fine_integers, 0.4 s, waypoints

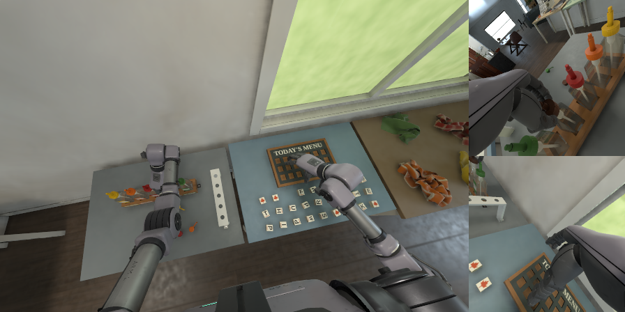R 351 -330 1092, 0 0 -100, 91 42 0, 96, tips 15 -12 123, 26 105 124, 5 106 125, -16 106 122, -40 102 103. L 449 321 964, 0 0 -100, 91 -41 0, 30, tips 15 -23 124, 22 -67 126, 5 -68 125, -12 -43 56, -28 -40 51. Base. Camera 215 -11 1789, 36 -7 -93, -20 -98 0
35051,-32983,109161,16891,26481,3,9600,1502,-1208,12305,2592,10545,12443,500,10635,12531,-1610,10621,12173,-3973,10203,10318,44934,32062,96386,26341,17094,-97,2960,1500,-2291,12428,2227,-6719,12559,500,-6784,12482,-1179,-4300,5581,-2769,-3986,5075,0,0,0

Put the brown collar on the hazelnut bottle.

35027,-33001,109162,16892,26488,-9,9600,1499,-1201,12307,2591,10539,12445,500,10631,12533,-1610,10615,12175,-3972,10200,10320,44947,32036,95974,27030,15883,-227,1433,1709,-4519,11819,2127,-5426,12257,500,-5785,12177,-1165,-4264,5582,-2745,-3982,5080,-1,21,1
